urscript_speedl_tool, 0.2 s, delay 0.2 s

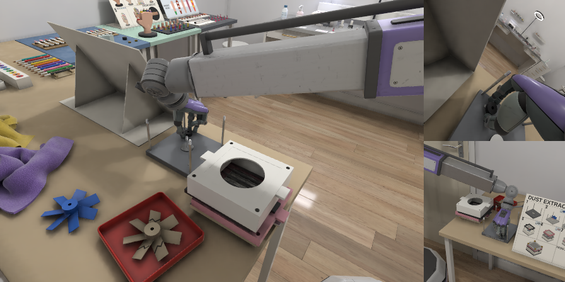R -50 425 641, 0 100 0, 61 0 80, 26, tips 15 25 122, 23 63 123, 6 68 123, -9 32 78, -18 32 70. Base. Camera 1216, 3 58 81, 100 -5 0

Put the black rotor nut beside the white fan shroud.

speedl(in_tool([-0.002, 0.000, 0.001, 0.00, 0.00, 0.00]), a=5)
rq_move(210)
set_thumb([0.000, -0.014, 0.001])
set_index([0.001, 0.000, 0.001])
set_middle([0.000, -0.015, 0.000])
set_ring([0.000, 0.000, 0.000])
set_little([0.000, 0.000, 0.000])
set_base([0.000, 0.000, 0.00])
